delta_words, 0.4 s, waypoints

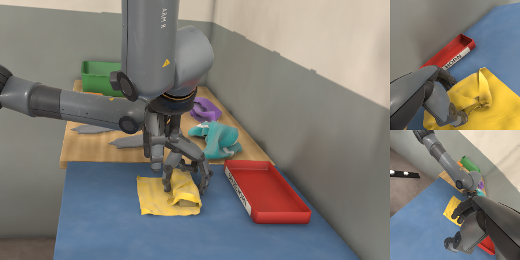R -40 303 781, 0 100 1, -15 -1 99, 44, tips 17 16 124, 26 77 124, 6 77 124, -13 40 67. L 22 472 1043, 0 100 -1, -99 -1 -17, 61, tips 17 -8 124, 27 -85 125, 6 -86 125, -13 -40 67. Camera 494, 3 30 95, 100 -10 0

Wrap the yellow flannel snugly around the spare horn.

R open 1t500500500i500500500m500500500r500500500 L left 8 up 45 away 2 cw 4 close 1t500500500i500499500m500499500r500500501
